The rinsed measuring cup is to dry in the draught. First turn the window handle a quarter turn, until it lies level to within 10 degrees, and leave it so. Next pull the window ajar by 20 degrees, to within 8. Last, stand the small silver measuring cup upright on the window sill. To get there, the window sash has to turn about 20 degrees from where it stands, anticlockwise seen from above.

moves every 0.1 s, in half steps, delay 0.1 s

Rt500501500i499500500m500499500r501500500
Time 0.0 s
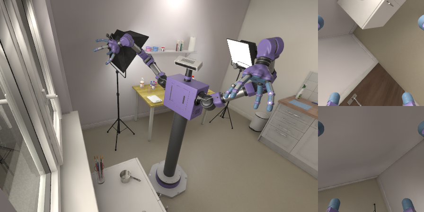C530 R375582621413550505523530593196t500390679i609500679m500609679r391500679 L614576412473590465456521587196t500610679i610500679m500390679r390500679

R498502492496498500500t500512500i488500500m500488500r512500500
R498508481490494498500
R495514467480488496500t500510499i489500499m500489499r511500499
R491516453472484493500t500506499i490500499m500490499r510500499
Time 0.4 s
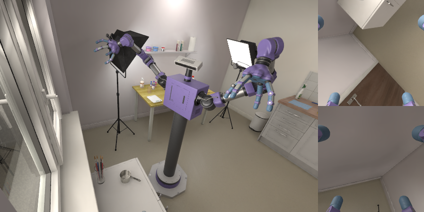C530 R375584616414551497519537591175t500403679i597500679m500597679r403500679 L614576412473590465456521587196t500610679i610500679m500390679r390500679

R489518445467480492500t500505500i489500500m500489500r511500500
R489518441466480490500t500506500i488500500m500488500r512500500
R488518439466480490500t500507500i487500500m500487500r513500500
R488516439467480492500t500508500i488500500m500488500r512500500
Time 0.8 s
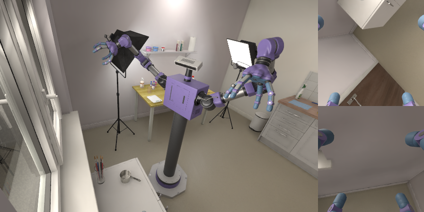C530 R373588604420553473510557582153t500411679i583500679m500583679r417500679 L614576412473590465456521587196t500610679i610500679m500390679r390500679

R487514437465480493500t500508500i488500500m500488500r512500500
R484516435466480490500t500509500i488500500m500488500r512500500
R485514434467480487500t500509500i488500500m500488500r512500500
R488512435468482489500t500510500i495500500m500495500r505500500
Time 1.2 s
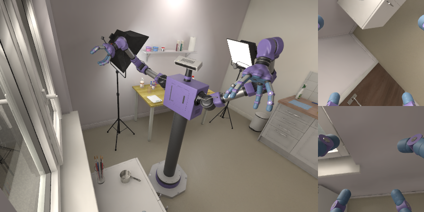C530 R370591591427550452505573569130t500420679i570500679m500570679r430500679 L614576412473590465456521587196t500610679i610500679m500390679r390500679

R485512432465482488500t500510500i495500500m500495500r505500500
R484512430465482488500t500512500i496500500m500496500r504500500
R486510431466482490500t500501500i498500500m500498500r502500500
R487510433466482490500t500507499i486500498m500486498r514500498
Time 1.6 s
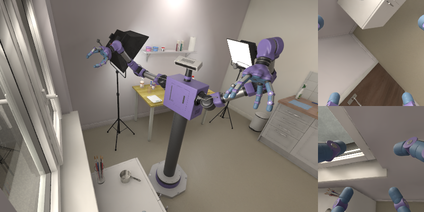C530 R368593574441540430504588547110t500433679i563500679m500563679r437500679 L614576412473590465456521587196t500610679i610500679m500390679r390500679

R486512431465482488500t500505500i498500500m500499500r501500500
R485512429465482488500t500511499i488500498m500488498r512500498
R488512430465482488500t500502501i505500501m500505501r495500501
R489512432465484488500
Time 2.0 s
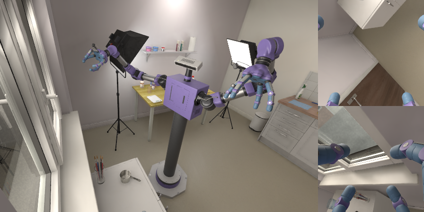C530 R366595561452527416507596527095t500441678i555500678m500555678r445500678 L614576412473590465456521587196t500610679i610500679m500390679r390500679

R489514432467484487500
R491514431465484488500t500499500
R491514431464486486500
R494514434464486486500
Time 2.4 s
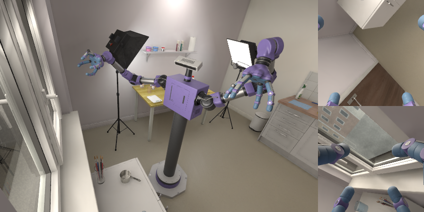C530 R364597544465506406516599501103t500439679i561500679m500561679r439500679 L614576412473590465456521587196t500610679i610500679m500390679r390500679

R496514433464486486500
R499516434464488486500
R501516437464488486500
R502516437464490486500
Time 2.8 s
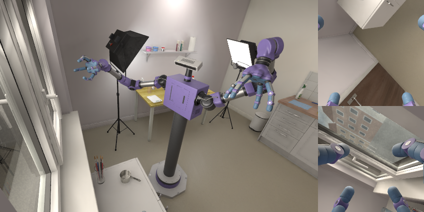C530 R364600530474485405527594478103t500438679i561500679m500561679r439500679 L614576412473590465456521587196t500610679i610500679m500390679r390500679

R504518436463490484500
R507518437463492484500
R510516437463492484500
R511516437465492484500
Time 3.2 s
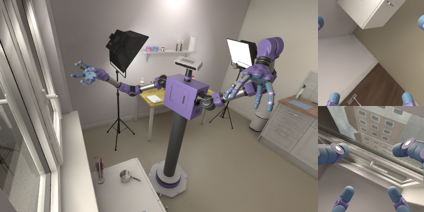C530 R366602517477463410539581457103t500438679i561500679m500561679r439500679 L614576412473590465456521587196t500610679i610500679m500390679r390500679

R513516436466494481500
R515516435465494479500
R518514436465496479500
R519512435467496478500
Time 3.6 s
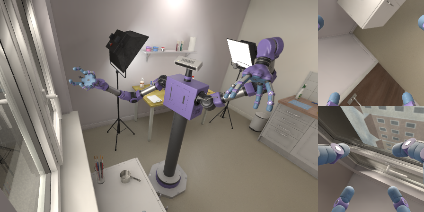C530 R368605506475447419551564443103t500438679i561500679m500561679r439500679 L614576412473590465456521587196t500610679i610500679m500390679r390500679

R521510434468496476500
R523508433470496475500
R525508432472498474500
R527504433473498471500
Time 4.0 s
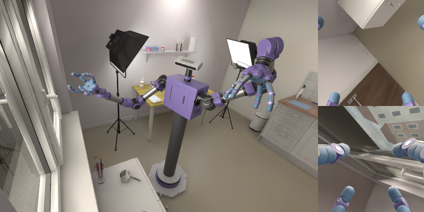C530 R373606490465434433563537431103t500438679i561500679m500561679r439500679 L614576412474590465456521587196t500610679i610500679m500390679r390500679

R529502432475496468500
R528500431477496467500
R528500431480496468500
R528498431483494466500
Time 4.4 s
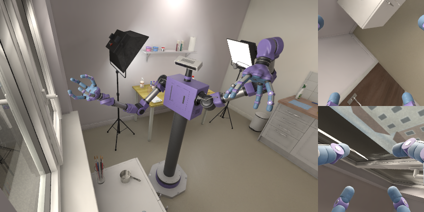C530 R378607476451433443570509429103t500438679i561500679m500561679r439500679 L614576412474590465456521587196t500610679i610500679m500390679r390500679

R529494432487492464500
R529492432489492463500
R528492429491490462500
R527492427495486462500
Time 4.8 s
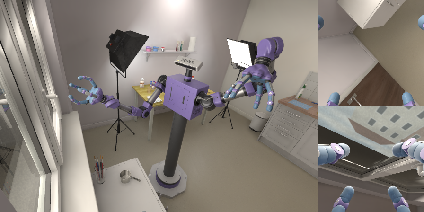C530 R383605464439441446573486433103t500438679i561500679m500561679r439500679 L614576412474590465456521587196t500610679i610500679m500390679r390500679

R526490430498484463500
R525492432499484462500
R525490432502482463500
R525490432503480465500
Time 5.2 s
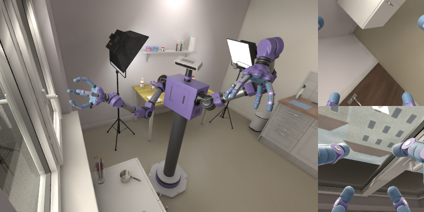C530 R388604449432458440573464442103t500438679i561500679m500561679r439500679 L614576412473590465456521587196t500610679i610500679m500390679r390500679

R524492435506478466500
R524494435506478466500
R524496435506478466500
R526498434507478465500
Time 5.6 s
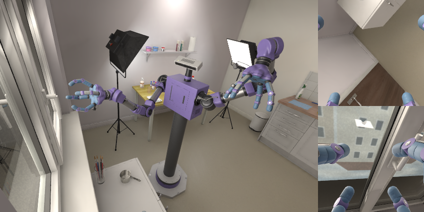C530 R394603433435479427570446453103t500438679i561500679m500561679r439500679 L614576412473590465456521587196t500610679i610500679m500390679r390500679

R524498435508480467500
R525500437508482467500
R520502446507486470500
R516502459506488477500
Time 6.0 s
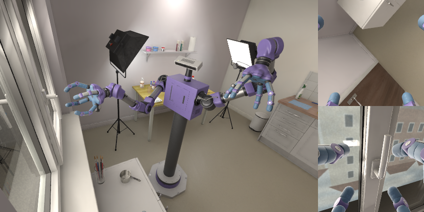C530 R399604420441495419562434458103t500438679i561500679m500561679r439500679 L614576412473590465456521587196t500610679i610500679m500390679r390500679

R510502475504492485500
R504502489
hold
hold
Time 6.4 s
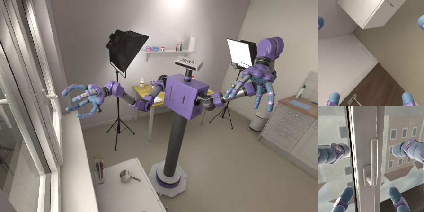C530 R401605416444502417558429459103t500438679i561500679m500561679r439500679 L614576412473590465456521587196t500610679i610500679m500390679r390500679

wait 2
R496500493498502501500t500507500i493500500m500493500r507500500
R495502485498506501500t500512500i488500500m500488500r512500500
R490506471497510504500t500512500i488500500m500488500r512500500
R485508460495512504500t500512500i488500500m500488500r512500500
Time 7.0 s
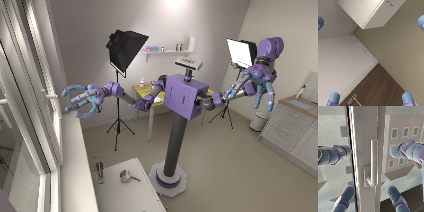C530 R401605414443502418557429459092t500445679i556500679m500556679r444500679 L614576412473590465456521587196t500610679i610500679m500390679r390500679

R478510455494514505500t500512500i488500500m500488500r512500500
R476506456494516505500t500512500i488500500m500488500r512500500
R482504464495514503500t500513500i488500500m500488500r512500500
R489502477495508503500t500513500i487500500m500487500r513500500
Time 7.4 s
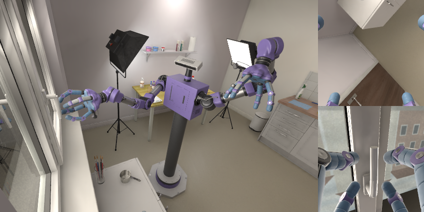C530 R396606405434496425555430456058t500462679i539500679m500540679r460500679 L614576412473590465456521587196t500610679i610500679m500390679r390500679

R491502486496504502500t500513500i487500500m500487500r513500500
R494500492t500513500i487500500m500487500r513500500
R498500496500502500500t500506499i488500499m500488499r512500499
R500500500t500506499i500500499m500500499r507500499
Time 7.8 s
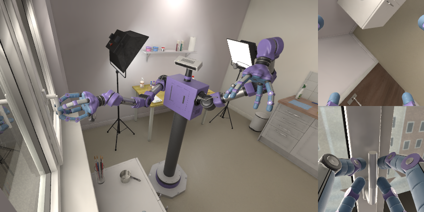C530 R394606402432494427555429456031t500477679i527500680m500527680r473500680 L614576412473590465456521587196t500610679i610500679m500390679r390500679

Rt500503499i496499498m499496498r502500499
Rt500512494i483499491m499483491r513500492
Rt500519489i470498483m499470483r524500485
Rt500521487i468498481m498468481r526501484
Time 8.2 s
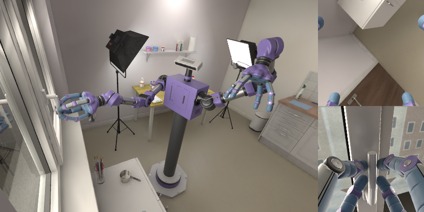C530 R394606402432494427555429455022t500480679i522502679m502522678r483499677 L614576412473590465456521587196t500610679i610500679m500390679r390500679

Rt500522486i472495482m495473483r521504487
R497498504504500503500t500521487i477491486m492478487r517507490
R494498510513502509500t500519488i478490486m491480488r515508490
R488496517522502514500i478489487
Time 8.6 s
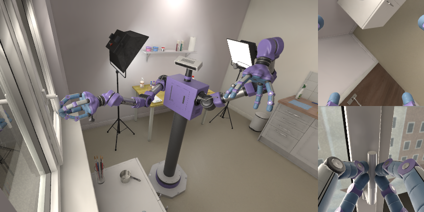C530 R394606402432494427556431453014t500483677i518506676m505517676r487496675 L614576412473590465456521587196t500610679i610500679m500390679r390500679

R485494523528502515500t501516491i478487487r514509491
R479490530531504518500t501512493i479485487m491479487r514510491
R478488533533504522500t501511493i479483486 L499498503
R478486533533504522500t501510493i480482487m491480488r513512491
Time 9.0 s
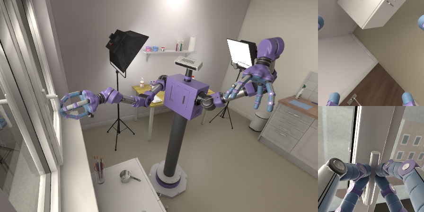C530 R393606404432500427561446443011t500488675i517507677m504518677r487496675 L614576412473590465456520587196t500610679i610500679m500390679r390500679

R477482531531504523500t501509494i481481488m490482489r512513492
R477480531531504523500t501509494i482481488r511514492 L499500503
R477478531532504524500t501509495m489482489
R479476530532504524500t501508495r511515492
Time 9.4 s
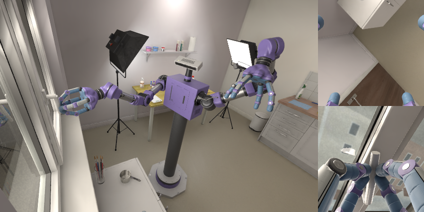C530 R391604409431507428567470432011t500487675i517507677m504518677r487496675 L614576412473590465456520587196t500610679i610500679m500390679r390500679

R480474528532504524500t501508495
R479472526531502523500t501508495m488482489
R481470525531502523500t501508495r512515492 L498498501
R481466525532504524500t501508495
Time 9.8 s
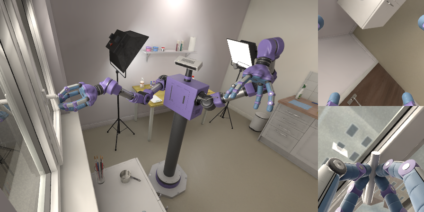C530 R389601413429513431569496428011t500487675i517507676m504518677r487496675 L614576412473590465456521587196t500610679i610500679m500390679r390500679

R482464522532504524500t502508495m488481488
R484462521532502524500t502508495 L499500503
R485462519530500525500t502508495m487481488
R486460516530500525500t502508495
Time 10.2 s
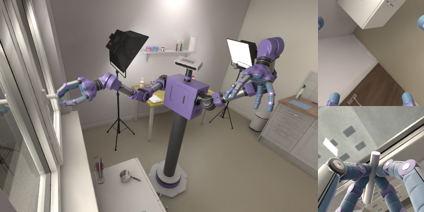C530 R387597416426518435567527431011t500487675i517507676m504518677r487496675 L614576412473590465456521587196t500610679i610500679m500390679r390500679

R487460515530502525500t502508495r513516491
R488458512530500525500t500509495i482492490m497481489r514504491
R489458510530500525500
R491456509530500525500
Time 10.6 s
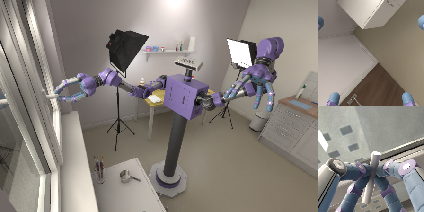C530 R386593418423520439562549438011t500488675i517508676m504518677r487496675 L614576412473590465456521587196t500610679i610500679m500390679r390500679

R492456506529500524500
R493456504527498523500t500507495m496482489
R494460501523498520500i483491490r513504492
R500468504514498515500r512504492
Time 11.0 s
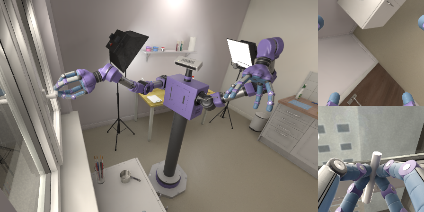C530 R385587419421522443554570452011t500488675i517509676m504518677r487496675 L614576412473590465456521587196t500610679i610500679m500390679r390500679

R510476511504496509500i482491490m496481489r513504492
R522482523498492505500t500508495i481491489m496480488r515504491
R536484533496488502500m496479487r515504490
R544486541494486501500
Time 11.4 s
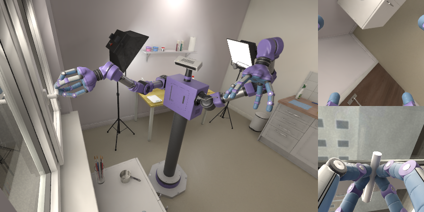C530 R387585420421522442551576459011t500489674i517509676m504519677r487496675 L614576412473590465456521587196t500610679i610500679m500390679r390500679

R548484548493484499500
R554486556493480499500m496480488
R558488565495478498500r514503491
R557490568495478498500
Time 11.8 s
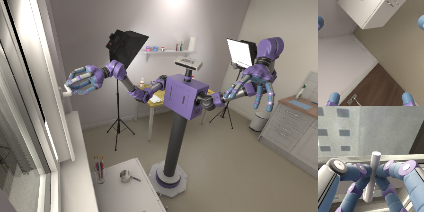C530 R397585429429521432557573463010t500489674i517509677m505519677r487497675 L614576412473590465456520587196t500610679i610500679m500390679r390500679

R549492565495480498500
R542494559495482498500
R533494549496486497500i482491489
R524494535496490497500
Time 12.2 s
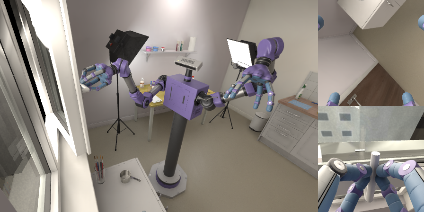C530 R408585442441520422564571470010t500489674i517509677m505519677r487497675 L614576412473590465456520587196t500610679i610500679m500390679r390500679

R511494519
Rt500507496
hold
hold
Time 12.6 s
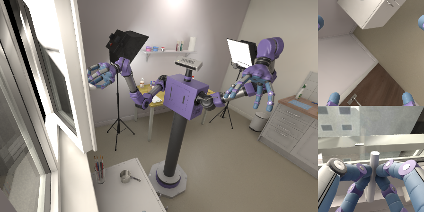C530 R411585446444520419566570472010t500489674i517508677m505519677r487497675 L614576412473590465456521587196t500610679i610500679m500390679r390500679

Rr513503491
R501498502t500505497i484496490m496483490r511503493
Rt500492501i498496496m496497496r497503499
R502498504t500476504i518496501m496516500r478503503
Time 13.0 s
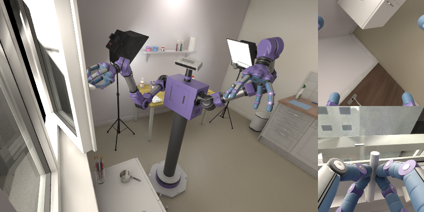C530 R411585446444520419566570472011t500489674i517508676m505519677r487497674 L614576412473590465456521587196t500610679i610500679m500390679r390500679

R503496505t500470505i527496503m496526502r470503505
R504498507500498500500t500475503i528495504m495527503r472501505
R506502508i516494502m498515502r484500502
R511500519499500498500i505496500r494500500
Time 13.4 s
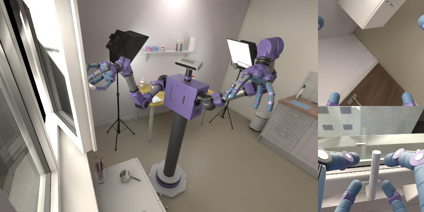C530 R412584448445519419566570472066t500458679i543503679m500543679r459500679 L614576412473590465456521587196t500610679i610500679m500390679r390500679

R526494536m500499500
R536490551499500498500m500499500
R542488564
R543488566499500498500
